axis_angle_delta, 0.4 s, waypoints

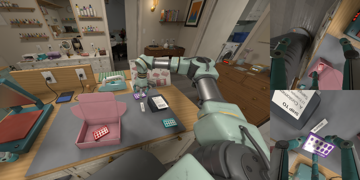R 519 -339 985, 1 -1 -100, 11 99 -1, 60, tips 0 -36 146, 33 20 146, -34 20 146. L 332 291 1108, 0 0 -100, 77 64 0, 142, tips 0 82 147, 71 -41 147, -71 -41 147. Base. Head -30 37. Camera 101 -44 1412, 69 -40 -60, -50 -87 0

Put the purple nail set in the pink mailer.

right position: -11.6 2.4 1.8; rotation: 0.03 0.04 1.00 10.5; gripper: 4.5; thumb: 0.0 0.5 -0.1; index: -1.2 -0.4 -0.3; middle: 1.2 -0.4 -0.3
left position: 0.0 0.0 0.0; rotation: 0.07 -0.98 -0.18 0.1; thumb: 0.0 0.0 0.0; index: 0.0 0.0 0.0; middle: 0.0 0.0 0.0
base: 0.0 0.0 0.0
